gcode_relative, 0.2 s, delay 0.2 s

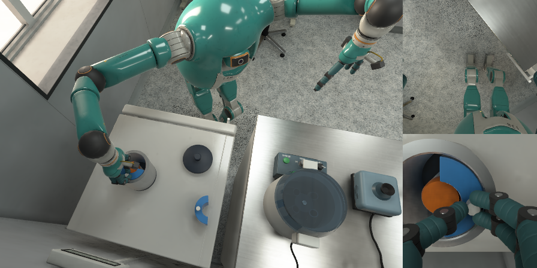R 353 -613 142, 4 0 -100, 77 -64 3, 2, tips 0 -10 144, 12 8 145, -12 10 145. L 482 134 292, 0 0 -100, 0 -100 0, 126, tips 0 75 145, 12 -74 147, -12 -74 147. Base. Camera 682 -484 878, -39 21 -90, 52 85 -3

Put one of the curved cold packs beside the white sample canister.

T1 G91 G1 X0.0 Y0.0 Z0.0 A0.0 B0.0 C0.0 S0.0
T1 M100 (thumb) 0.0 -23.9 6.8
T1 M100 (index) 0.0 9.6 5.1
T1 M100 (middle) 0.0 12.7 6.0
